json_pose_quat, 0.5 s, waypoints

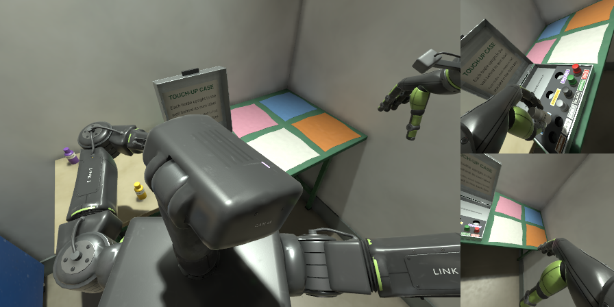R 315 -452 1197, 0 0 -100, 100 0 0, 96, tips 15 -12 123, 21 106 124, 4 106 125, -13 107 122, -28 104 102. L 389 -4 931, 2 0 -100, -100 7 -2, 19, tips 15 -29 124, 24 -63 126, 6 -62 125, -10 -43 56, -22 -41 51. Base. Camera -129 -58 1497, 73 1 -68, 1 -100 -1
{"right": {"position": [0.315, -0.452, 1.197], "rotation": [0.001, -0.707, -0.707, -0.001], "gripper": 0.096, "thumb": [0.015, -0.012, 0.123], "index": [0.021, 0.106, 0.124], "middle": [0.004, 0.106, 0.125], "ring": [-0.013, 0.107, 0.122], "little": [-0.028, 0.104, 0.102]}, "left": {"position": [0.389, -0.004, 0.931], "rotation": [0.007, -0.683, 0.731, -0.008], "gripper": 0.019, "thumb": [0.015, -0.029, 0.124], "index": [0.024, -0.063, 0.126], "middle": [0.006, -0.062, 0.125], "ring": [-0.010, -0.043, 0.056], "little": [-0.022, -0.041, 0.051]}, "base": [0.000, 0.000, 0.000]}

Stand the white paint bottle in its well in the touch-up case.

{"right": {"position": [0.315, -0.451, 1.197], "rotation": [0.001, -0.707, -0.707, 0.000]}, "left": {"position": [0.387, -0.014, 0.891], "rotation": [0.007, -0.682, 0.731, -0.009], "gripper": 0.004, "thumb": [0.017, -0.044, 0.120], "index": [0.022, -0.055, 0.123], "middle": [0.006, -0.057, 0.123], "ring": [-0.010, -0.041, 0.057], "little": [-0.021, -0.041, 0.052]}}
